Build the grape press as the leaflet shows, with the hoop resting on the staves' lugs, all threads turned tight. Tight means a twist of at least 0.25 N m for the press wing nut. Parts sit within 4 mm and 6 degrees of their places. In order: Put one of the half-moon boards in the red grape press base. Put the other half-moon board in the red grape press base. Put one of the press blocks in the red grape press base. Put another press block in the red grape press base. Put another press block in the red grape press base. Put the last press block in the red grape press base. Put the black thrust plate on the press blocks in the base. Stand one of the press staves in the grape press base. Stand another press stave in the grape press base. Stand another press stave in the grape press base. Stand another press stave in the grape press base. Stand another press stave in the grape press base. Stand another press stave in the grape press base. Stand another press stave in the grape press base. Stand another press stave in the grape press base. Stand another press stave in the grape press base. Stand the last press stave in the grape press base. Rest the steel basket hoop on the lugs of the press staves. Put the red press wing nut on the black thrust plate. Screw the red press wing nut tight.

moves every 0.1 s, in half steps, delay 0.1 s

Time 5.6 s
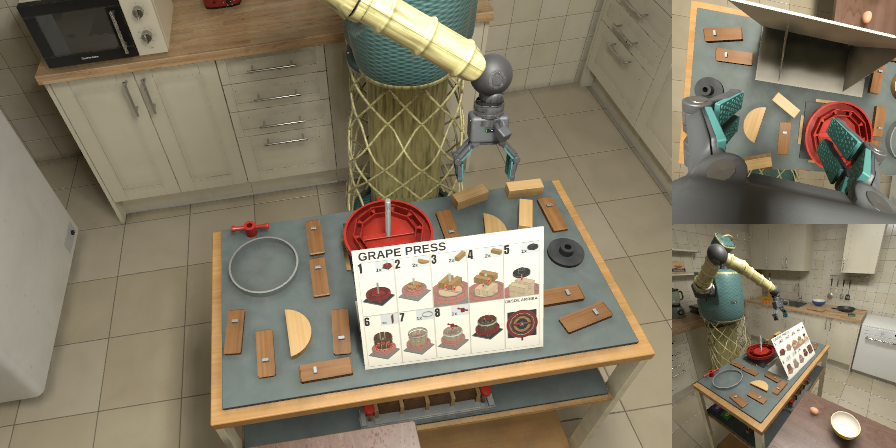C549 R566738484499593464400500502102e467620526

R464576433474494500500
R467576433473496498497
R468576432473496498500e502554473
R472576430473494498496e498566471
R475576428473494498500e495574470
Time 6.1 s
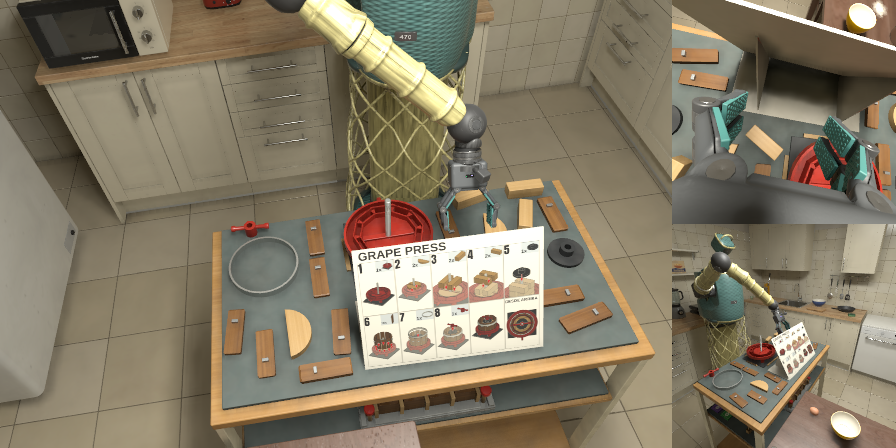C549 R557758466501583444400500497092e467630520

R478576429473494498500e495582470
R484576427475496497500e496586472
R491576427476496496500e502594473
R493576426477494498500e499596477
R495574425477496498500e501598480
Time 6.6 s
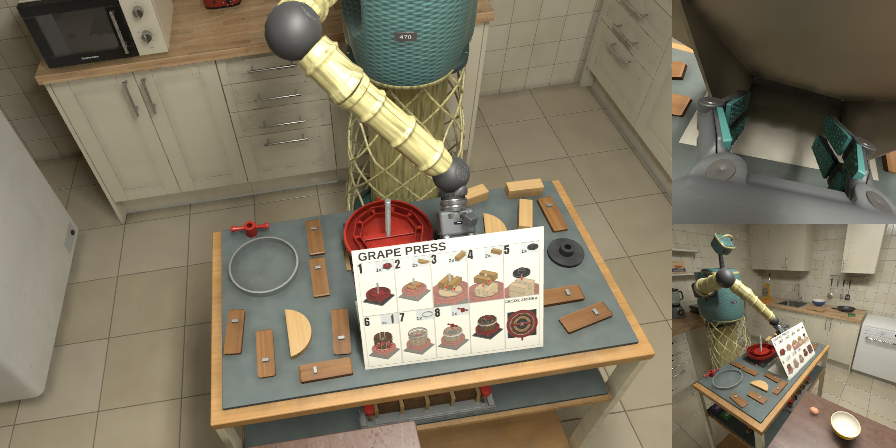C549 R552779446506568427400500492090e467652512

R496572424482498497500e506594484
R497564426487498499500
R497548440492498498500
R499528458
R500512478
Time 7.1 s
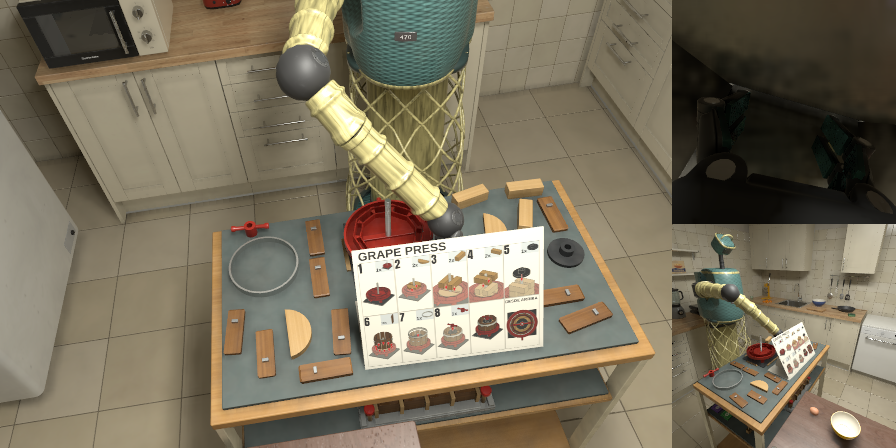C549 R551796428508559420401500490090e469674509

hold
R500498500
hold
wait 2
R501498497
R501498494
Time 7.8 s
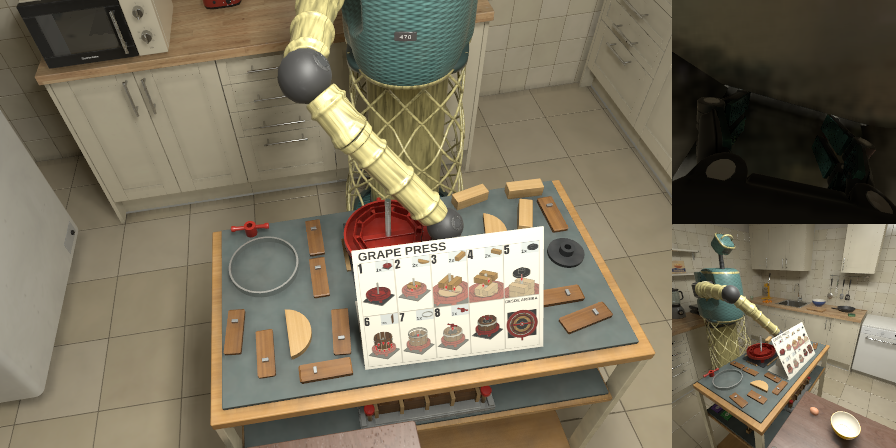C549 R551797426509559420401500490090e470676508

R502500492
R502500489
R502500489
R501500490
R502500492
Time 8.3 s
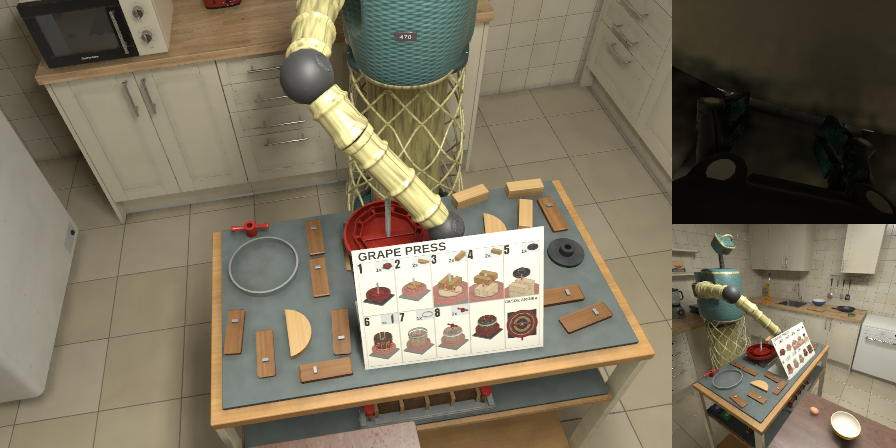C549 R551797423509559420401500490090e471677508

R502498492
R502498489
R502498489
R501500490
R501500490
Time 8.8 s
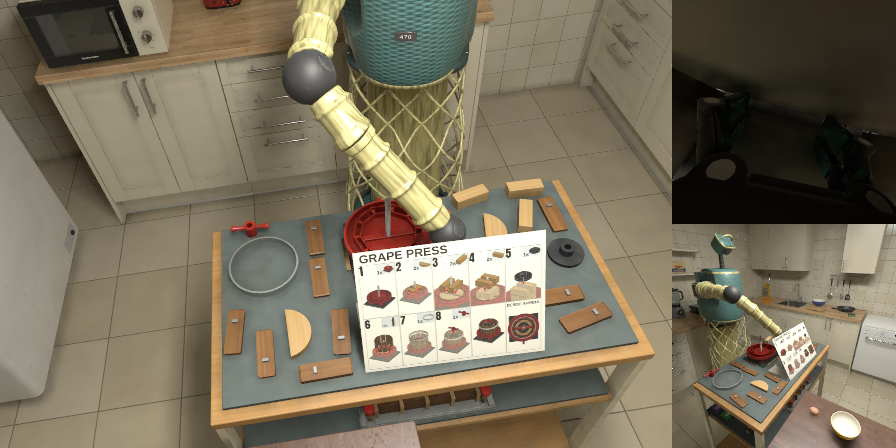C549 R551797421509559420401500490090e472677508

R501500490
R501498490
R501498490
R501500490e502508499
R501500490e502508499
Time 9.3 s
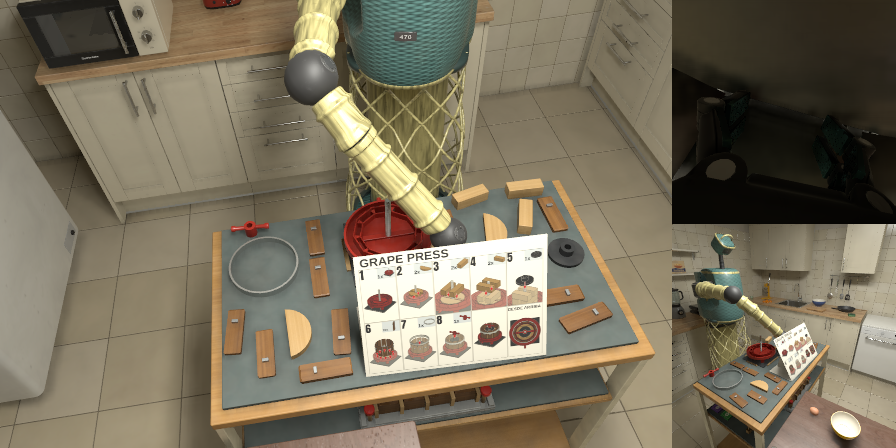C549 R552797418509559420401500490090e473678508

R501500490e504502500
R502500489e504504500
R502500489e503502501
R501500490e504504500
R501498490e503500501
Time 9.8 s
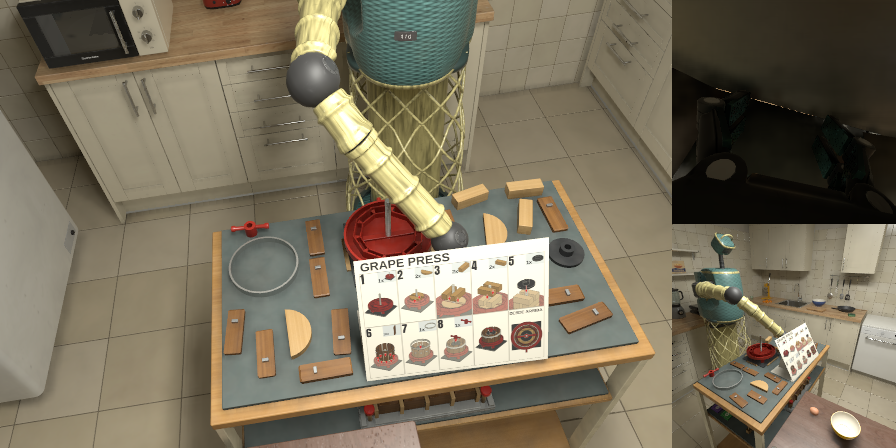C549 R552797415509559420401500490090e474679508

R502498492e503500501
Re500502500
hold
hold
hold
R497486528
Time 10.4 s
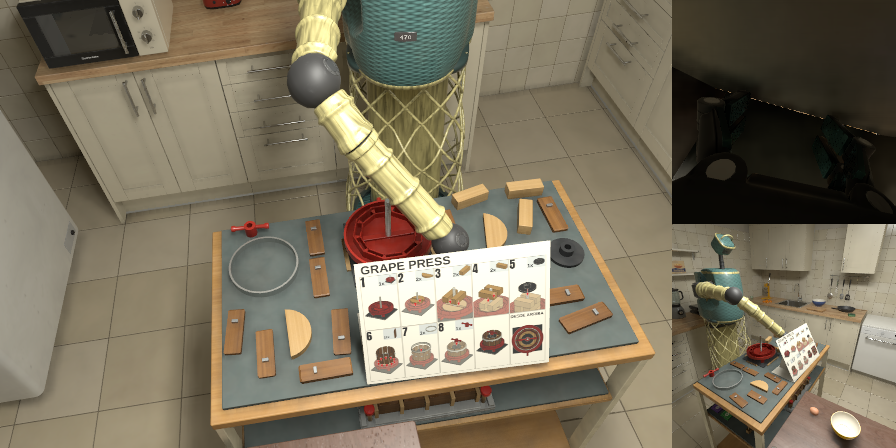C549 R552797414509559420401500490090e475679508

R495472558
R494462575503508501500
R494464580506516501500e493454504
R499476569507526500500e509466503
R501488554510534501500e524482501
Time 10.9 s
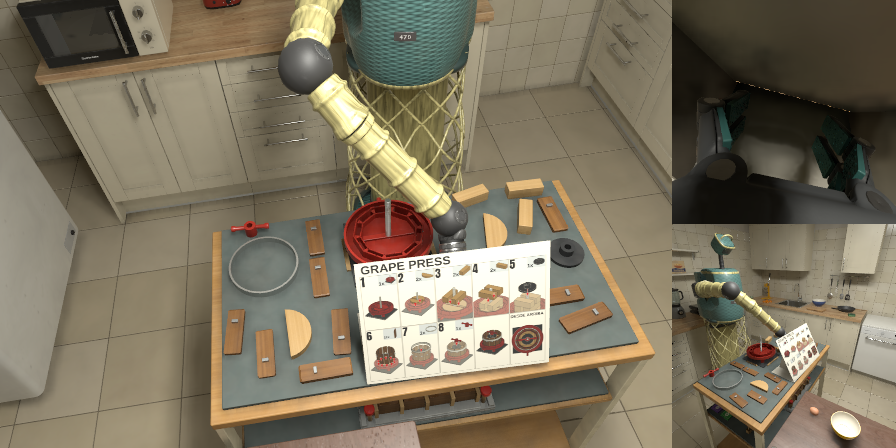C549 R551790428504560420400500495090e471670509

R504492547512536500500e531492499
R505492544512538500500e531498499
R501494542511538498500
R504494540511538498500
R504496540511538498500
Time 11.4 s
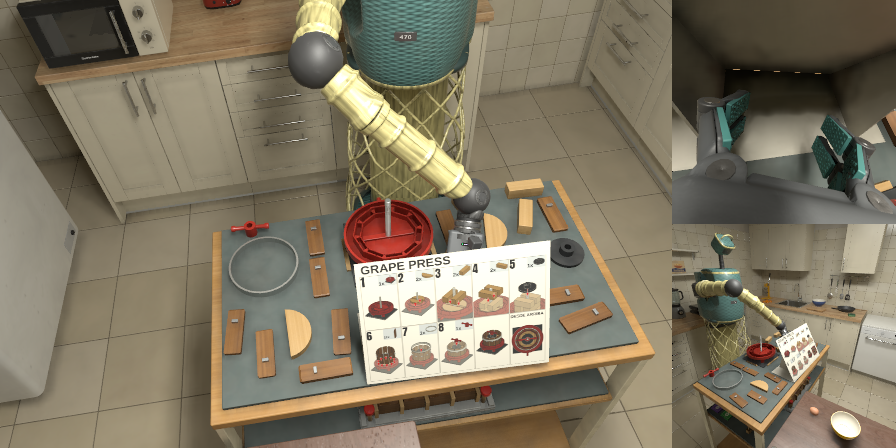C549 R551787441481567429404501527090e477668509

R506496539509536496500
R507498536509538496500
R508498535509538496500
R508498535508536495500
R509498532507536493500
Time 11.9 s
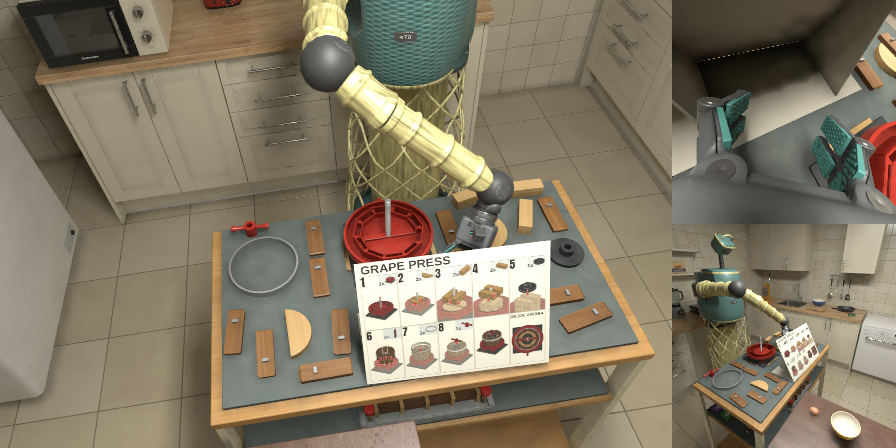C549 R553786452461574445419500558090e483671509

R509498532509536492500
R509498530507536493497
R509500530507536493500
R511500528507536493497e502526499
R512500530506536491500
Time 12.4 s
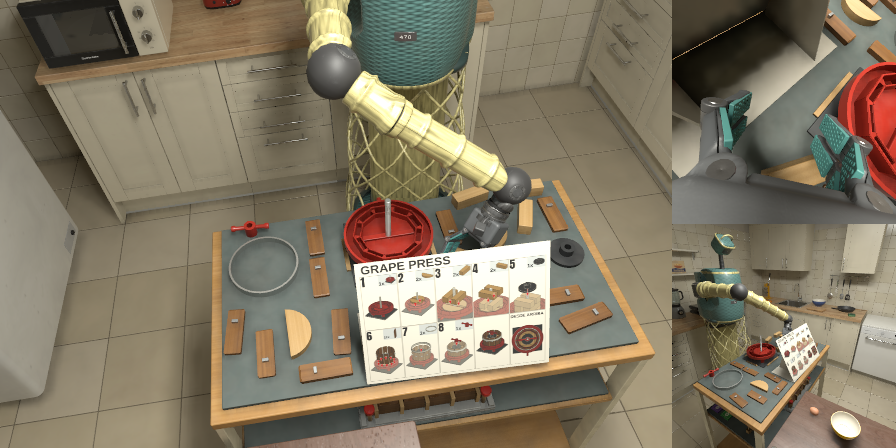C549 R555786460451580466443500582087e486675508

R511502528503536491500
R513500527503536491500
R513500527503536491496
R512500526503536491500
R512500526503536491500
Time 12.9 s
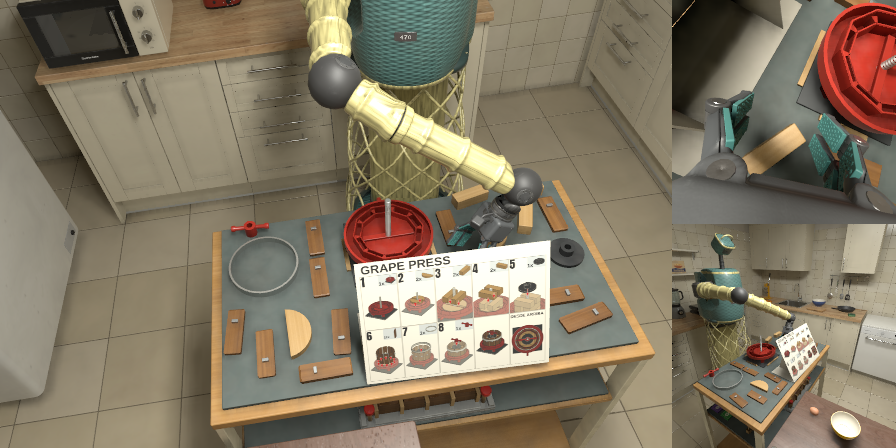C549 R559786468450586486474500596081e486681508

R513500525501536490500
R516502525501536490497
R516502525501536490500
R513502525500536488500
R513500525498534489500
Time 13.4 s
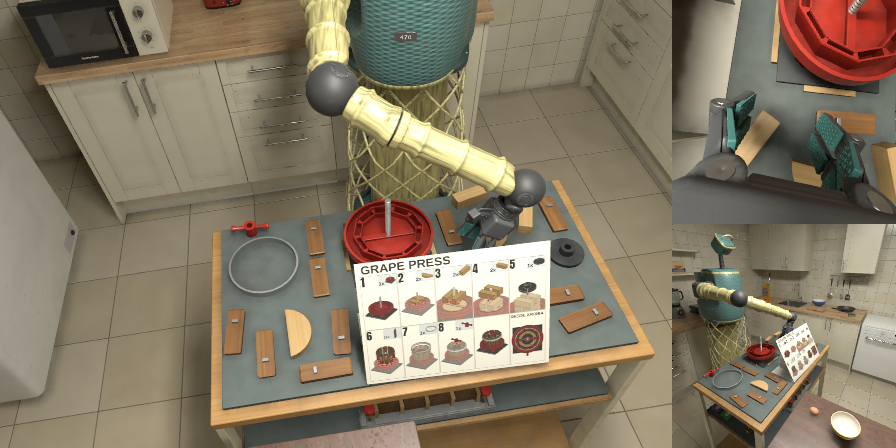C549 R563786475456590503508500600079e483686508

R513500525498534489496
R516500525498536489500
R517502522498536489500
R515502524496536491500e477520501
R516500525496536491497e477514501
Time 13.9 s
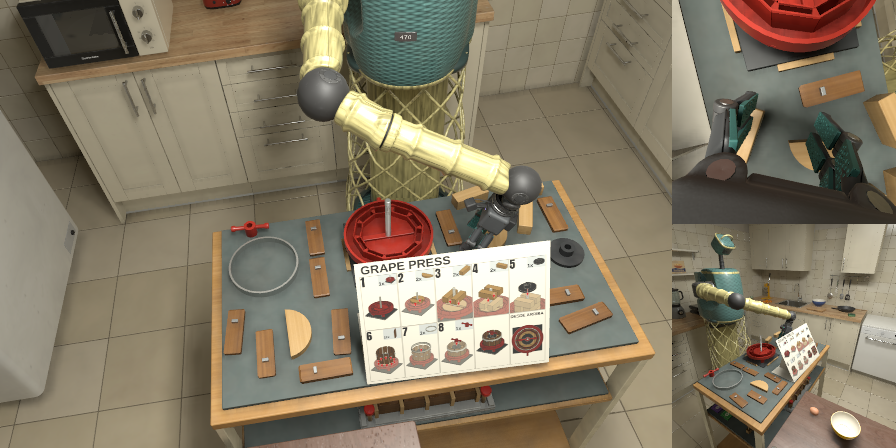C549 R567787481468594514540500592075e478689508

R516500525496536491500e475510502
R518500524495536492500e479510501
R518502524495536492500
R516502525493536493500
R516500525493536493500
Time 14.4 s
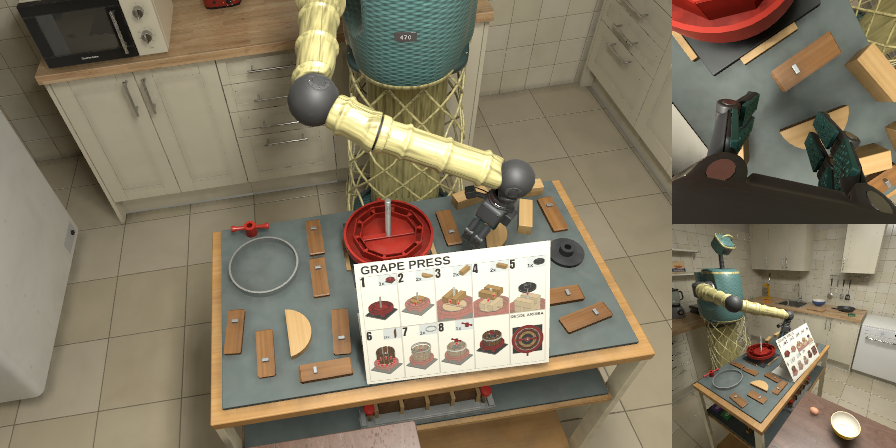C549 R572787488481597517569500573072e472692508

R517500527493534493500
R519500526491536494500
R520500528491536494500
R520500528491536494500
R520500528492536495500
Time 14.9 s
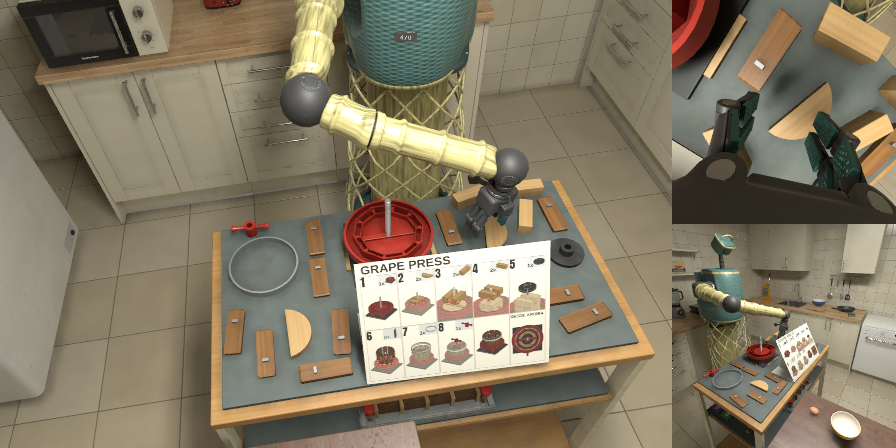C549 R577787495492599514589500546072e469692509

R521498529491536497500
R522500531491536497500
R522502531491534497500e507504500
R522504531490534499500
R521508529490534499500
